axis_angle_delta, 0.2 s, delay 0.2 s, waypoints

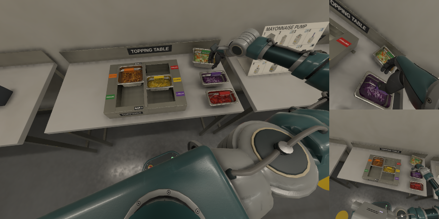R 487 -478 162, 3 0 -100, 96 -28 3, 32, tips 15 23 124, 24 70 126, 6 70 125, -10 40 66, -21 40 59. Base. Camera 109 -31 618, 41 -16 -90, -37 -93 0

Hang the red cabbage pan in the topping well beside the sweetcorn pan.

position: 0.0 0.0 0.0; rotation: -0.22 -0.04 -0.97 0.5; gripper: 3.2; thumb: 0.0 0.0 0.0; index: 0.1 0.0 0.0; middle: 0.0 0.0 0.0; little: 0.0 0.0 0.0
base: -1.2 -2.1 0.0
